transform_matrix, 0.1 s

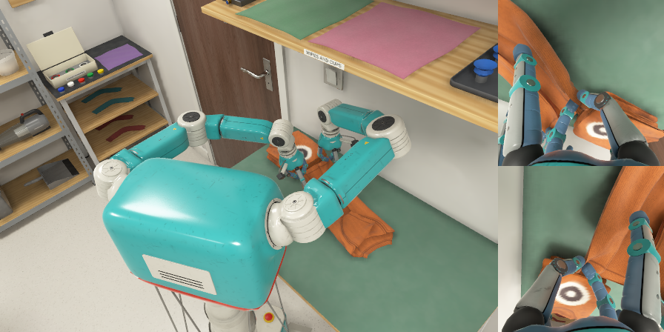R 524 -240 900, 5 3 -100, -57 82 -1, 0, tips 0 -2 123, 79 0 121, 0 10 122, -76 0 122. L 414 -152 899, 13 -16 -98, -63 75 -21, 0, tips 0 2 123, 80 0 120, 0 -11 123, -75 0 122. Base. Camera -523 -464 1895, 65 34 -68, 35 -93 -14
right matrix: -0.823 -0.565 0.054 0.524 -0.564 0.825 0.030 -0.240 -0.061 -0.006 -0.998 0.900; gripper: 0.000; thumb: 0.000 -0.002 0.123; index: 0.079 0.000 0.121; middle: 0.000 0.010 0.122; ring: -0.076 0.000 0.122
left matrix: -0.768 -0.626 0.135 0.414 -0.641 0.750 -0.165 -0.152 0.002 -0.213 -0.977 0.899; gripper: 0.000; thumb: 0.000 0.002 0.123; index: 0.080 0.000 0.120; middle: 0.000 -0.011 0.123; ring: -0.075 0.000 0.122
base: 0.000 0.000 0.000

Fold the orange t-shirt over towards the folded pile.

right matrix: -0.823 -0.562 0.080 0.542 -0.562 0.827 0.026 -0.233 -0.081 -0.023 -0.996 0.907; thumb: 0.000 0.017 0.108; middle: 0.000 -0.016 0.103
left matrix: -0.784 -0.604 0.142 0.432 -0.620 0.762 -0.184 -0.144 0.003 -0.232 -0.973 0.906; thumb: 0.000 -0.018 0.108; index: 0.084 0.000 0.118; middle: 0.000 0.018 0.102; ring: -0.076 0.000 0.122
base: 0.000 0.000 -0.001
